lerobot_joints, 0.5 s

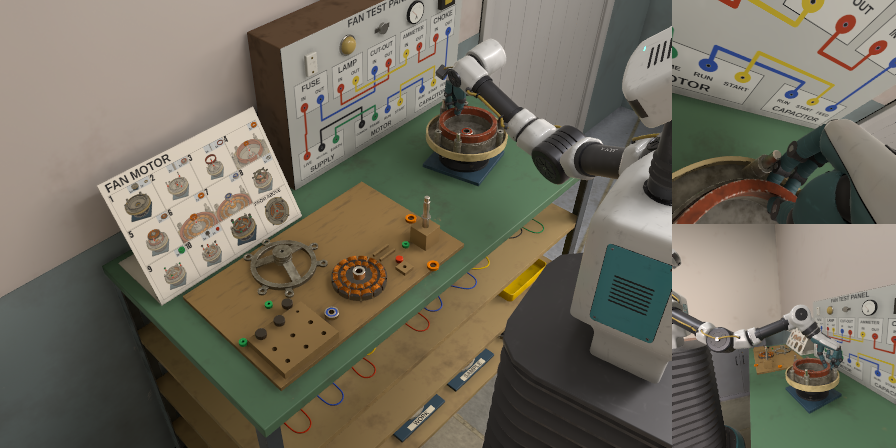R joints 50 30 57 7 -73 21, 608 -548 124, 0 1 -100, 80 -61 0, 5, tips 14 36 124, 24 55 125, 4 56 125, -10 43 56, -22 42 51. Torso joints 344. Base. Camera -77 830 1098, 46 -58 -67, -80 -60 -4
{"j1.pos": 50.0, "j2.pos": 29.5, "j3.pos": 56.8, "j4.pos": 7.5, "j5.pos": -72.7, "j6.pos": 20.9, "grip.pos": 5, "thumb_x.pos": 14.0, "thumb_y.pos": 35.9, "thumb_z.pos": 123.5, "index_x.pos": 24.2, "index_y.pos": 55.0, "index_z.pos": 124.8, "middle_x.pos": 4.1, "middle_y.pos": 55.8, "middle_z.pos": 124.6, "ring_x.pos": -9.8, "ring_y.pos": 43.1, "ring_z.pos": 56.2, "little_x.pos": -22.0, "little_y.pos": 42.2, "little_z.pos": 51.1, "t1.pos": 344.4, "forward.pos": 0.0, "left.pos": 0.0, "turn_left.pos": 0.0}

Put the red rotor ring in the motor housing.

{"j1.pos": 49.6, "j2.pos": 29.5, "j3.pos": 56.8, "j4.pos": 7.6, "j5.pos": -72.7, "j6.pos": 21.1, "grip.pos": 23, "thumb_x.pos": 14.8, "thumb_y.pos": 29.6, "thumb_z.pos": 123.6, "index_x.pos": 24.3, "index_y.pos": 65.7, "index_z.pos": 125.0, "middle_x.pos": 4.5, "middle_y.pos": 67.9, "middle_z.pos": 125.3, "ring_x.pos": -9.8, "ring_y.pos": 41.3, "ring_z.pos": 61.5, "little_x.pos": -21.1, "little_y.pos": 39.7, "little_z.pos": 56.8, "t1.pos": 344.4, "forward.pos": -0.1, "left.pos": 0.3, "turn_left.pos": 0.0}
